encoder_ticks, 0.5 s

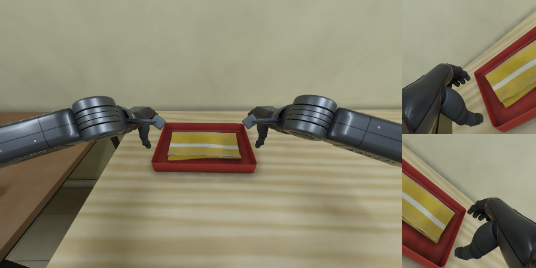R joints 105 52 -84 117 49 -73 66, 572 -177 158, 30 2 -96, 95 7 30, 78, tips 15 1 124, 21 93 125, 3 93 125, -13 94 122, -27 94 107. L joints 106 50 -84 118 48 -74 69, 569 161 159, 30 -3 -95, -95 7 -30, 77, tips 15 -1 124, 21 -93 125, 4 -93 125, -12 -93 122, -27 -93 108. Torso joints 178. Base. Head 0 29. Camera 172 0 471, 78 0 -62, 0 -100 0
3247,2639,1093,3384,2607,1222,2803,78,15,1,124,21,93,125,3,93,125,-13,94,122,-27,94,107,3250,2615,1089,3389,2598,1206,2832,77,15,-1,124,21,-93,125,4,-93,125,-12,-93,122,-27,-93,108,178,0,0,2048,2047,2374

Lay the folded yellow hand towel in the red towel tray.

3268,2777,1136,3435,2712,1269,2680,89,15,-5,124,21,99,126,4,99,125,-13,98,122,-28,99,105,3276,2761,1128,3441,2706,1255,2707,88,15,5,124,21,-99,125,4,-99,125,-13,-100,122,-28,-100,105,178,0,0,2048,2047,2373
